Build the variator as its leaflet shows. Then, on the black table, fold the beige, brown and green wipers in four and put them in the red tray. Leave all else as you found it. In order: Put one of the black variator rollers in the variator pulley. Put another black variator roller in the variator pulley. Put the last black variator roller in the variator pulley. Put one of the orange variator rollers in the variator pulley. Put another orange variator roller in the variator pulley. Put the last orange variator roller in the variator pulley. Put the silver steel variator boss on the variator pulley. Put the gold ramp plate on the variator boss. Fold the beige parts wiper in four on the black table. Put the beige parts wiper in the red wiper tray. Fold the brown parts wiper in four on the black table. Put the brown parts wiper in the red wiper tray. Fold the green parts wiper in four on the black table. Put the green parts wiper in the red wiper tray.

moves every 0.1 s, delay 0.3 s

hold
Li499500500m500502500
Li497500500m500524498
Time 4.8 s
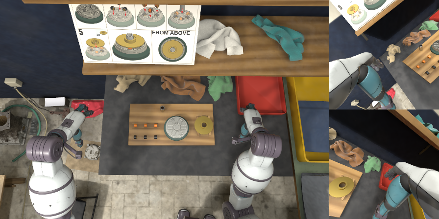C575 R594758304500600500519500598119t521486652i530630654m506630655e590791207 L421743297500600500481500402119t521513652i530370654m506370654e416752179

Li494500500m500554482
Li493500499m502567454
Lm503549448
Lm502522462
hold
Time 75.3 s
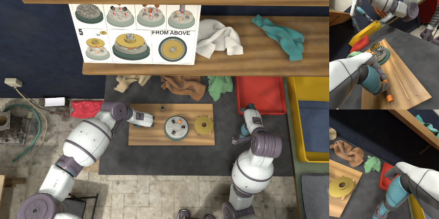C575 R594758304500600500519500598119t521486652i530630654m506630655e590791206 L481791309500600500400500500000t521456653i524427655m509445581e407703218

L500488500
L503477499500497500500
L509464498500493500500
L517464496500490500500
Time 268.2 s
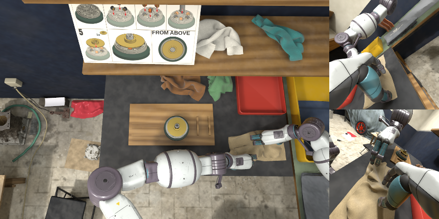C575 R629794289497600500400497497044t521526653i530590655m506590654e712743198 L597793265519597516402520494064t522486654i530401654m506401654e453713239

L518479495
L519485496t499496500e513496511
L515491497e511497509
Le507498505
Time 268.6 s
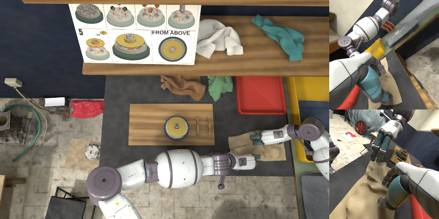C575 R629794289497600500400497497044t521526653i530590655m506590654e712743198 L599786264520597516402521494066t522488653i530401654m506401654e454711240

hold
hold
hold
hold
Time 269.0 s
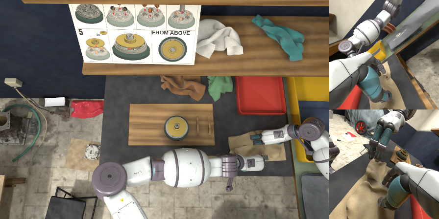C575 R629794289497600500400497497044t521526653i530590655m506590654e712743198 L605781263519597516402521494062t521484653i530401654m506401654e458710243

hold
R500498501t500496500i500504500m500504500 L504503506
R500494501 L508507511
R499490503 L511513515
R499489504t500499500i500501500 L510517516
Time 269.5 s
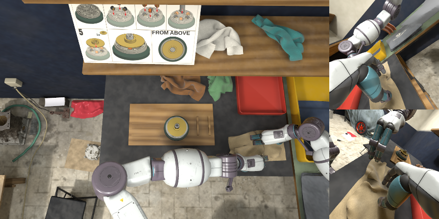C575 R629794289497600500400497497044t521526653i530590655m506590654e712743198 L605781263520597516402521494062t521484653i530401654m506401654e458710244

R497491505500499500500t500496500i500503500m500504500 L507518514
R497494505500498500500t500496500i500504500m500504500 L504517510
R494495507500497500500 L502515505
R493495509500497499500 L501513502
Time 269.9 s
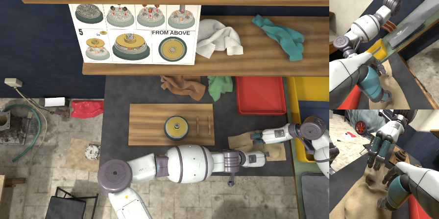C575 R628790290497600500400497497051t521522653i530594655m506594654e712742199 L609786268520597516402521494062t521484653i530401654m506401654e463712246

R492496511500496499500 L499509500
R492498511500496499500 L498506499
R490500510500497500500 L496502497
R491501509 L494501495
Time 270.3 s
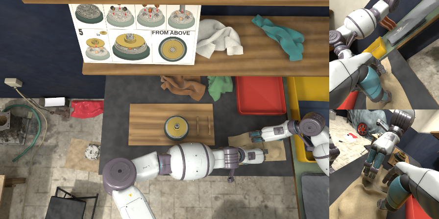C575 R626788293497600500400497494058t521519653i530598655m506598655e709741203 L610792271520597516402521494062t521484653i530401654m506401654e465715247

R493502507500499500500 L492501492t501500500
R495502505 L491500491t501501500
R498502503 L490500491t502501500
R499501502 L489500492
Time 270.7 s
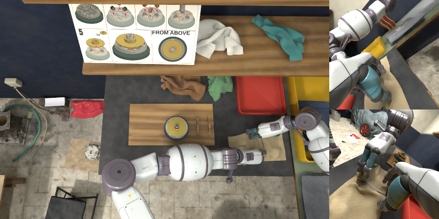C575 R623788298498600500401498490059t521519653i530598655m506598655e703741209 L608793270520597516402521494061t520482653i530401654m506401654e463716245

L490501492
L491501492t500501500
L492500494
L494499496
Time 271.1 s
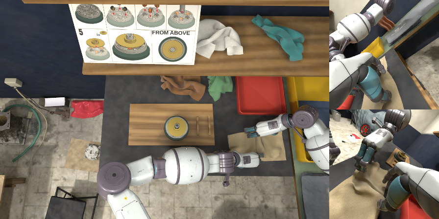C575 R622789299498600500401498489059t521519653i530598655m506598655e702741209 L604793267520597516402521494061t521483653i530401654m506401654e460716243

L497496498
L499491499
L502484499
L504479498e501487504
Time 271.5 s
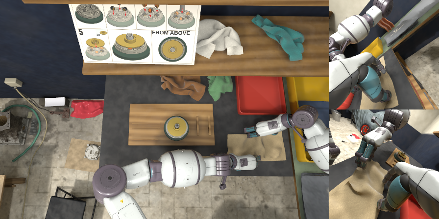C575 R622789299498600500401498489059t521519653i530598655m506598655e702741209 L601793264520597516402521494061t521483653i530401654m506401654e456716240

L507477497
L509476497
L508481497
L506485499
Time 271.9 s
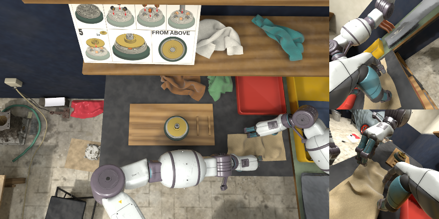C575 R622789299498600500401498489059t521519653i530598655m506598655e702741209 L602788263520597516402521494061t521483653i530401654m506401654e456713241

L503492499
hold
hold
hold
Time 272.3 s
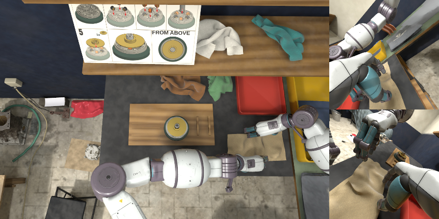C575 R622789299498600500401498489059t521519653i530598655m506598655e702741209 L605779263520597516402521494061t521483653i530401654m506401654e457710243

R500505499
R501511497
R501516496
R501516497
R500513498
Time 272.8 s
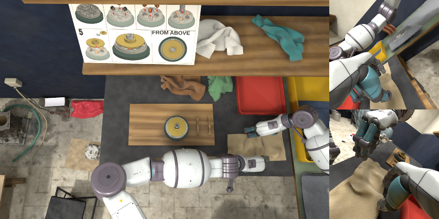C575 R622789299498600500401498489059t521519653i530598655m506598655e702741209 L605779262520597516402521494061t521483653i530401654m506401654e458710243

R500508499
R500505500
hold
Rt501501500i500499500m500499500
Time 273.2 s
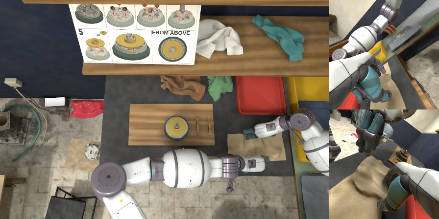C575 R622795297498600500401498489059t521518653i530598655m506598655e702744208 L605779262520597516402521494061t521483653i530401654m506401654e458710243

Rt501502501
Rt501503501i500498500m500498500
Rt501503500m500499500
Rt501508499i500495499m500498499
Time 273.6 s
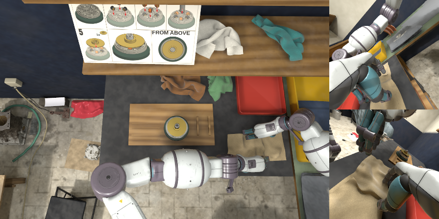C575 R622795297499600500401499489058t521518653i530597655m506597655e702743208 L605779262520597516402521494061t521483653i530401654m506401654e458710243

Rt501514498i500492499m500496499
Rt501516498i500491499m500495499
Rt502518498i500493500m500495500
Rt502517498i500494500m500495500
Rt501511499m500496500
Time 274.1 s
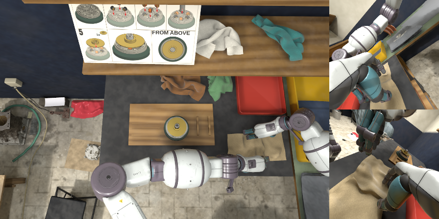C575 R623795298499600500401499489051t521521653i530591654m506594654e702743208 L605779262520597516402521494061t521483653i530401654m506401654e458710243

R499504499500500501500t500505500m500496500
Rt500499501
hold
Rt500497501i500500501
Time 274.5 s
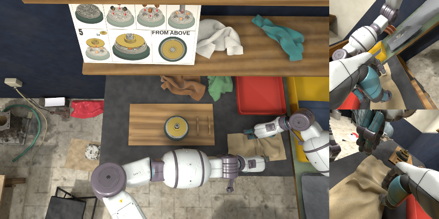C575 R622795297498600500401498489029t522536651i530584654m506588654e702744208 L605779262520597516402521494061t521483653i530401654m506401654e457710243

Rt500495501i500502501
Rt499494502m500500501
Rt499493502
Rt499496501i500502500m500501500
Rt500494501i500501500m500499500
Rt500496501i500499500m500497500
Rt500499500m500499500
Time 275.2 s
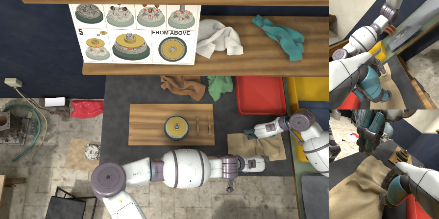C575 R622795297498600500401498489029t522536652i530584654m506586655e702744207 L605779262520597516402521494061t521483653i530401654m506401654e458710243

Rt500504499i500496499m500498499
Rt501507499i500494499m500498499
Rt501512497i500491498m500496499
Rt501513497i500492498
Rt501515496i500492498m500495499
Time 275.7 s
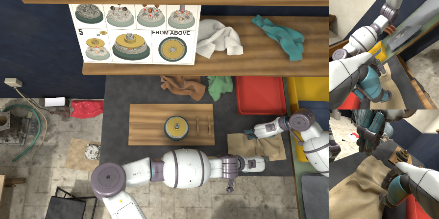C575 R622795297498600500401498489026t522537652i530583654m506584654e702744207 L605779262520597516402521494061t521483653i530401654m506401654e458710243

Rt501510497
Rt501509497i500494499m500496499
Rt501509498
Rt501510498i500494499m500497500
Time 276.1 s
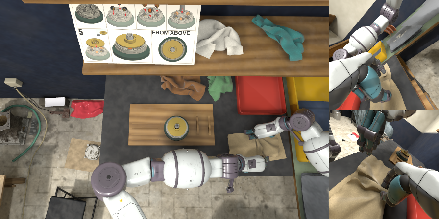C575 R622796297498600500401498489012t522546650i530576652m506581653e702744207 L605779262520597516402521494061t521483653i530401654m506401654e458710243

Rt502511497i500493499
Rt502512496i500492498m500496499
Rt502513496i500491498
Ri500492498m501496499
hold
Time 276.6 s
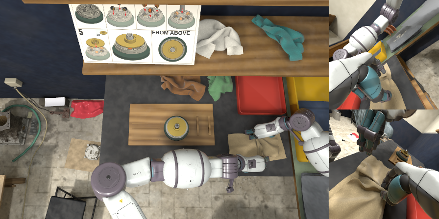C575 R622795297498600500401498489008t521547651i530575653m506577653e702744207 L605779262520597516402521494061t521483653i530401654m506401654e458710243

Rt502511496i499492497m500496499
Ri499491497m500495499
Rt502512496
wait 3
Ri500491497
hold
hold
Rm500495498
hold
hold
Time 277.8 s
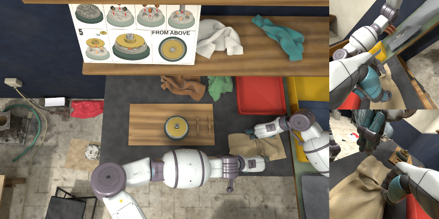C575 R622795297498600500401498489003t521550650i530572653m506575653e702744207 L605779262520597516402521494061t521483653i530401654m506401654e458710243

R500501500501500500500e504497499 L502501500501500501500t500501500i500498500m500499500
R500497500503501500500 L504501499503500502500
R500493500506501499500t502512496 L507501498506500504500
R500489499507501499500t502512496 L509501497508500505500t500501500m500499500
R500486500508501499500 L510502497509500505500
R500485500508501500500i500492497m500497499 L510503497509500505500t500502500i500499500m500498500
R500487500509501500500 L510503497508499505500t500502500i500498500m500498500
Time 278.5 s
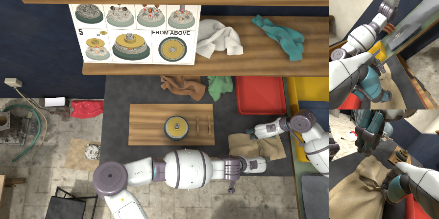C575 R622794297499600504401499490000t521552650i530570653m506573652e705743206 L606779262517597520402518495063t521484653i530400654m506400654e459711244

R500487500510500500500 L510503497507499505500
R500488499510500500500i499491497m501496499 L510503497507500504500
R500487500510501501500 L509503498506500503500
R500488500511501501500 L509504498506500503500
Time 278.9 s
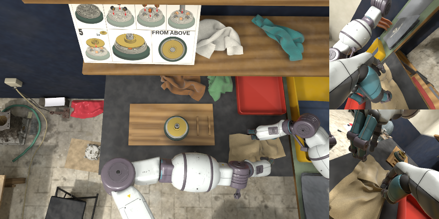C575 R622788298500599516400501491000t521552650i530570653m506573653e709742203 L610780261510595531401512496066t521485653i530399654m506398654e465715247

R499489500511500500500t503512496 L509504499505500503500e516504507
R500490500511500500500 L510505499505500503500e517503508
R499490501511500501500 L510505500505500503500
R500492501509501501500i500490497m500496499 L508505499505500503500
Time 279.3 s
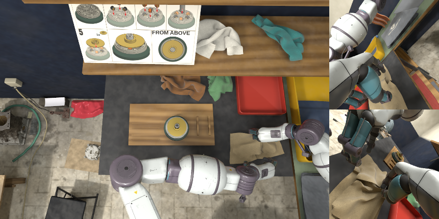C575 R622783299500595530400502492000t521552650i530570653m506572653e713741199 L613781261505592539400507496067t521486653i530398654m506398654e471718250

R500493500507500500500 L506503500504500502500
R499496500504500500500t503513496
R499498500502500500500i499490496m500496498 L502501500501499501500
hold
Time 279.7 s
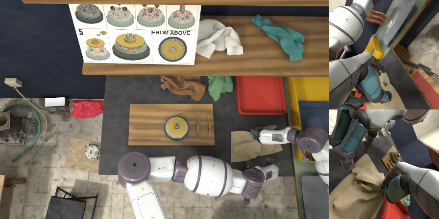C575 R622779299500590544400503493000t521552651i530571653m506572653e716742194 L617783261502589545400503497067t521486653i530398654m506398654e478719253

R500500500t503514495i499489496m500495498
hold
hold
Ri500488496
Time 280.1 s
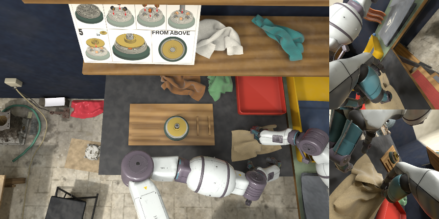C575 R621778299500588547400503494000t521552651i529571654m506571653e717742193 L618783261500588547400502496067t521486653i530398654m506398654e480720253

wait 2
Rt503515494m500495498
hold
R500499500501500500500 L499499500t500503500i500498500m500498500
R500495499 L497498499499500500500t500504500i500497500m500497500
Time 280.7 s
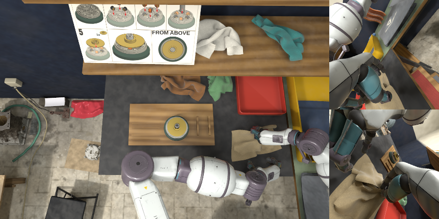C575 R622778299500588547400503493000t521552651i530570654m506571653e717742193 L618783261500588547400502496067t521486653i530398654m506398654e480720253

R500490498501500500500 L495495498498500500500m500497500
R500485497502500500500e505491500 L493492498497501500500
R500482497 L491490498496500500500
R500481496502500500500 L490489498495500500500
R500481495502500500500 L489490498495500500500
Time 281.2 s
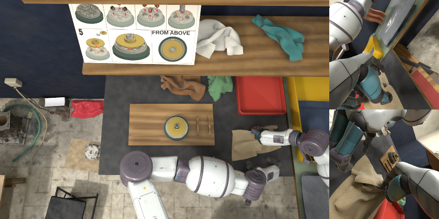C575 R621775299500588548400503493000t521552651i530570654m506571653e717742193 L617782261500589546400502496073t521489653i530395654m506395654e479719253

R500481495502500500500 L488490501495500500500
R500480495502500500500 L488491502495500500500t500502500i500498500m500498500
R500482495502500500500 L488491502495500500500t500506500i500494500m500494500
R500482495502500500500 L487491502496500500500i500494500m500494500
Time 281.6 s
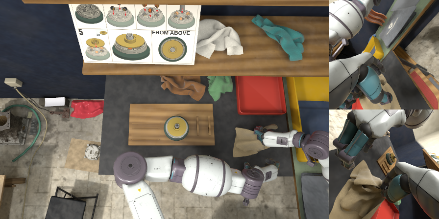C575 R622767297500586551400504494000t521552651i530570654m506571653e720738193 L612778260500592540400502496074t521489653i530395654m506395654e474715252

R500481495502500500500 L487490503496500500500
R500481495 L486490504496500500500e487484495
R500481494501500500500 L486491505495500500500
R500482494502500500500 L485492505495500500500
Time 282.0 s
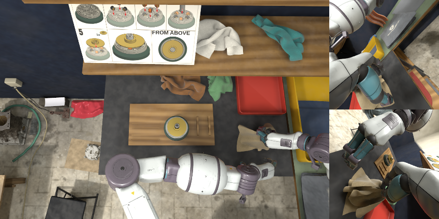C575 R622759295500584554400504494000t521552651i530570654m506571653e722735192 L607774260501594534400502496085t521495653i530389654m506389654e467709250

R500482493 L484493506495500500500
R500482493501500500500 L484492506496500500500
R501481493501500500500 L483492508496500500500
R500483493502500500500 L484493507496500501500
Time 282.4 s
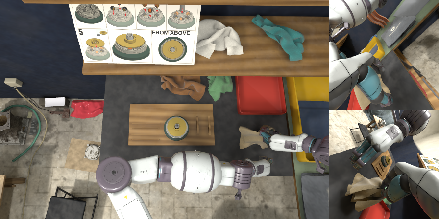C575 R621752293500583555400504494000t521552651i530570654m506571653e723733192 L602771261501596528400502497086t521495653i530389654m506389654e463705248

R500487494 L487495506496499501500
R500491496 L491496505497500500500
R500494498 L494498504498500500500
R500497499 L496499502
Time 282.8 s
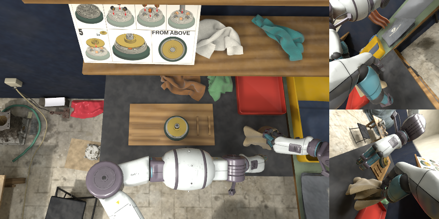C575 R622745290500582557400504494000t521552651i530570654m506571653e725730191 L595768264500597523400501497086t521495653i530389654m506389654e457701244

hold
hold
hold
hold
